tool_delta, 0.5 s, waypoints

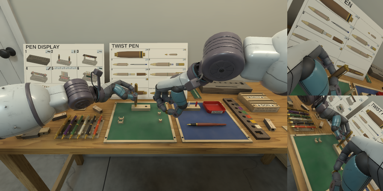R 84 315 387, 0 100 1, -63 -1 77, 0, tips 24 44 133, 28 70 135, 9 55 80. L -29 337 541, 90 42 8, 13 -10 -99, 0, tips 24 -43 133, 27 -71 136, 9 -55 79. Base. Head 0 32. Camera 420, 0 53 85, 100 0 0

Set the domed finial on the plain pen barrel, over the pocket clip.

R496582441499500462500t501504499i500497498m500500500 L499500499499500500501t503480489i505522486m500500501 B500500500 E500500
